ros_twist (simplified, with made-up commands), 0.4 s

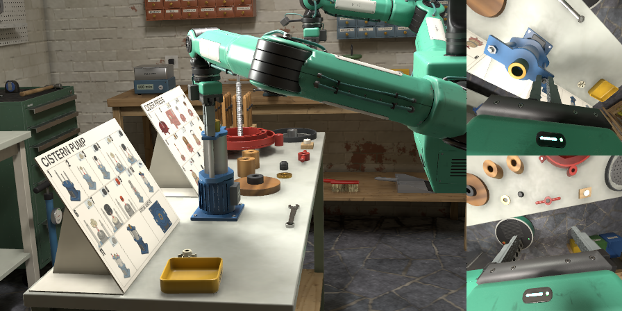R 431 -546 321, 0 0 -100, 0 -100 0, 110. L 640 74 230, 0 0 -100, -42 91 0, 12. Base. Camera 294 1576 521, 19 -96 -23, -98 -18 -4

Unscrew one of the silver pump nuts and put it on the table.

right_twist: {linear: {x: 0.000, y: 0.000, z: 0.000}, angular: {x: 0.00, y: 0.00, z: 0.00}}
right_gripper: {position: 0.110}
left_twist: {linear: {x: -0.002, y: 0.000, z: 0.000}, angular: {x: 0.00, y: 0.00, z: 2.10}}
left_gripper: {position: 0.000}
cmd_vel: {linear: {x: 0.000, y: 0.001}, angular: {z: 0.002}}
